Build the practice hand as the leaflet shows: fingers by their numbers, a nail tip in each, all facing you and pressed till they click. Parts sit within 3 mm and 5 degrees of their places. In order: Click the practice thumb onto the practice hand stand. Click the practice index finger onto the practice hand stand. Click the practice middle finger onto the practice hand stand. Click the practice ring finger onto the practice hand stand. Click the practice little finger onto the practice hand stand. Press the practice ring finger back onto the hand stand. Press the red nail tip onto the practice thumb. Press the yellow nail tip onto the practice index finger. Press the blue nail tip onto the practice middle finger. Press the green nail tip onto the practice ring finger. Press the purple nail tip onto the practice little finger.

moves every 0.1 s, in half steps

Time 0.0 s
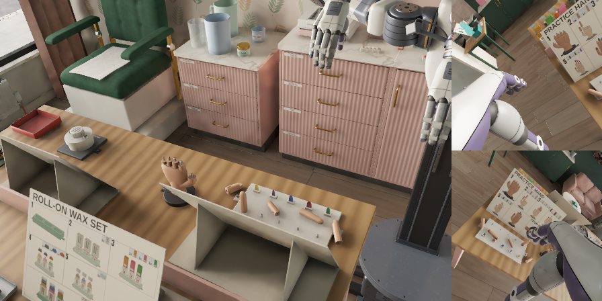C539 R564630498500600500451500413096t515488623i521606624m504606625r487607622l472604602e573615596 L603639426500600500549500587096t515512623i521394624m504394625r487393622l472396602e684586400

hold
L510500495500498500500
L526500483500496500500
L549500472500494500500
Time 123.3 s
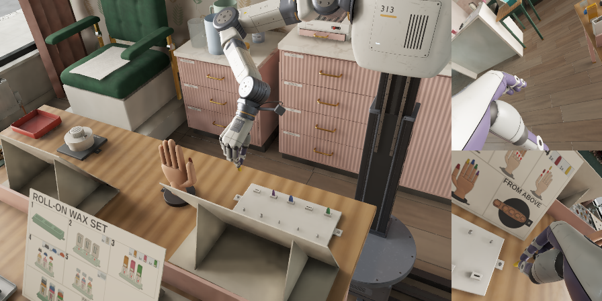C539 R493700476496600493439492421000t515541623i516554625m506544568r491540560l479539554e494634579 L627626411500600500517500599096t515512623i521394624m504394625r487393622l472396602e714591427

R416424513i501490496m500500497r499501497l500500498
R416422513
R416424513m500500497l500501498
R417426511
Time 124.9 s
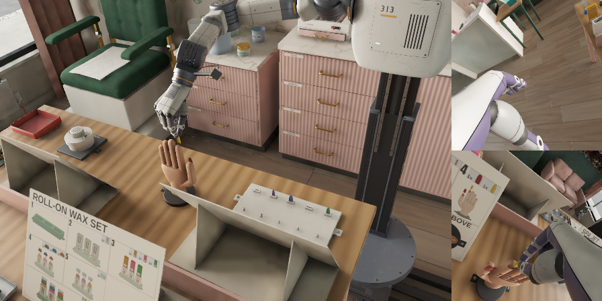C539 R453670474496600493438492422000t515540624i516553625m506545563r490542556l478542551e491625577 L628626411500600500517500599096t515512623i521394624m504394625r487393622l472396602e714591427

R498510499
R498512499
R501512498
R499512497
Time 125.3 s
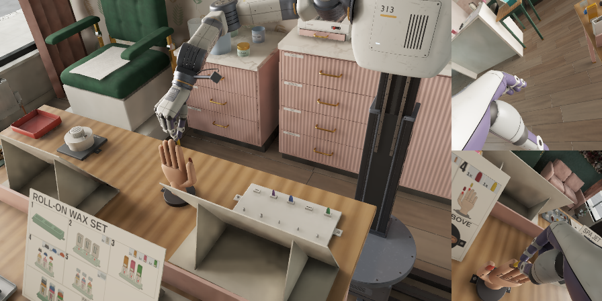C539 R453672474496600492438491422000t515540624i516553625m506545563r490542556l478542551e491626577 L628626411500600500517500599096t515512623i521394624m504394625r487393622l472396602e714591427

R499512497
R498510499
R500508500
R502508501
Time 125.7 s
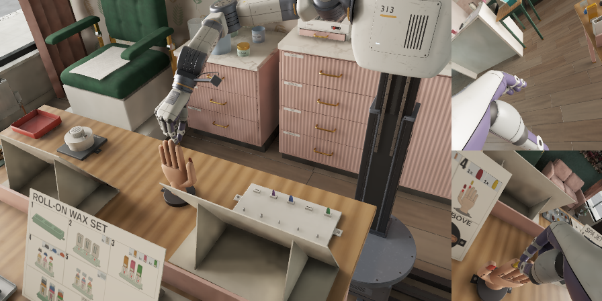C539 R452674473496600492438491422000t515540624i516553625m506545563r490542556l478542551e491626577 L627626411500600500517500599096t515512623i521394624m504394625r487393622l472396602e714591427

hold
R500502500
hold
hold
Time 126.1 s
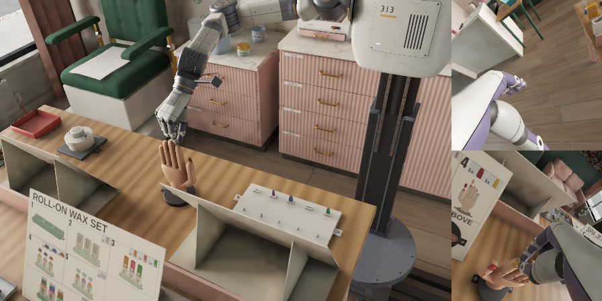C539 R453675473496600492438491422000t515540624i516553625m506545563r490542556l478542551e491626577 L627626411500600500517500599096t515512623i521394624m504394625r487393622l472396602e714591427

R499506502t502513495i502487494r500501500
R500510500t503516494i503484493
R500516500
R500522500t503516494
